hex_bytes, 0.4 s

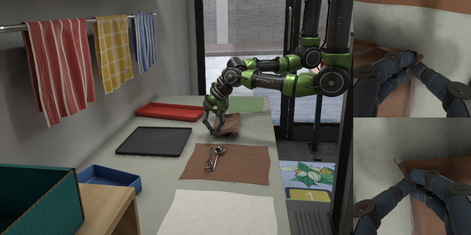R 172 480 1399, -6 100 1, 96 6 -26, 0, tips 0 -6 146, 12 5 147, -12 6 148. L 123 480 1190, -6 100 1, -98 -6 17, 0, tips 0 6 147, 12 -5 148, -12 -6 147. Base. Camera 515, -2 33 94, 100 6 0

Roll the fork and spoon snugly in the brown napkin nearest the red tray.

7FB7F983E7DE81B7FDFF28008008008008008008008008007F980883682780F802FED800800800800800800800800800800800800
